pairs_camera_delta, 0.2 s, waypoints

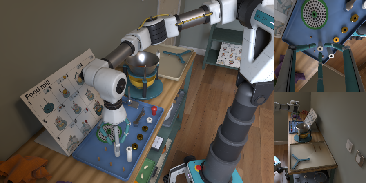R -80 203 793, -1 79 61, 95 20 -25, 35, tips 0 -24 200, 21 12 200, -20 12 200. Base. Camera 717, 1 -79 -61

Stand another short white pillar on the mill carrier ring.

position x=+0 y=+3 z=+3 rotation rx=-0.1 ry=+0.0 rz=+0.0 grip=-1 index index_x=+0 index_y=+0 index_z=+0 middle middle_x=+0 middle_y=+0 middle_z=+0 | base forward=+0 left=+0 turn_left=+0.0
